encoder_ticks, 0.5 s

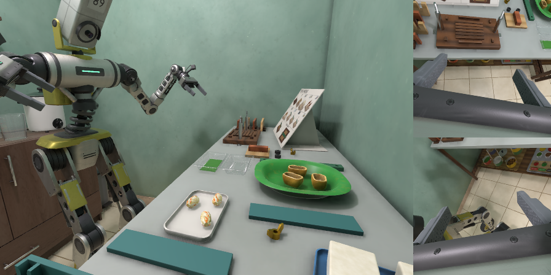R joints -14 50 51 140 -63 93 0, 267 -245 261, 31 74 -59, 71 -59 -38, 110. L joints -24 45 72 124 -101 92 -10, 314 502 248, 76 -4 -65, -4 -100 1, 110. Torso joints 394. Base. Camera 945 -537 275, -48 85 -23, 87 49 -1
1883,2620,2627,3643,1334,3106,2053,110,1775,2563,2869,3463,903,3096,1938,110,394,0,0,2048

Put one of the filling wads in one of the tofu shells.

1884,2623,2621,3640,1331,3103,2053,110,1775,2566,2864,3461,901,3093,1940,110,394,20,0,2060
